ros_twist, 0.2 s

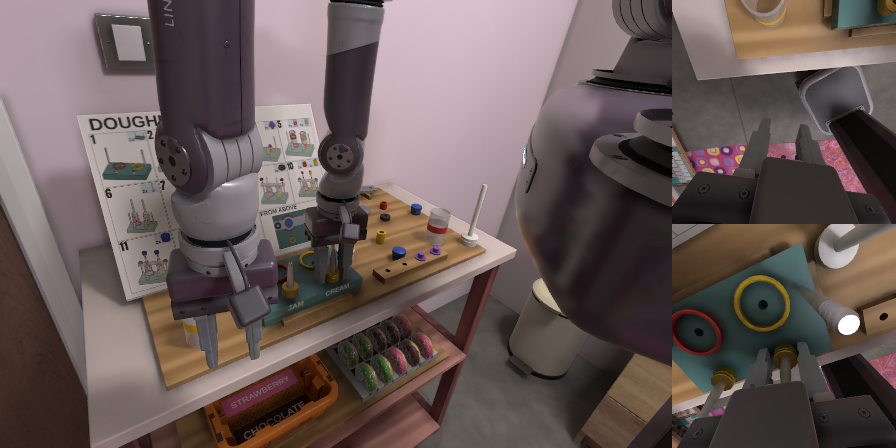R 390 -63 64, 1 0 -100, -60 -80 -1, 33. L 366 190 126, 0 0 -100, -65 -76 0, 33. Base. Camera 148 371 438, 42 -76 -49, -85 -52 7

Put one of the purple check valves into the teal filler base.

right_twist: {linear: {x: 0.001, y: 0.000, z: 0.006}, angular: {x: 0.01, y: -0.01, z: 1.90}}
right_gripper: {position: 0.033}
left_twist: {linear: {x: 0.000, y: 0.000, z: 0.000}, angular: {x: 0.00, y: 0.00, z: 0.00}}
left_gripper: {position: 0.033}
cmd_vel: {linear: {x: 0.000, y: 0.000}, angular: {z: 0.00}}
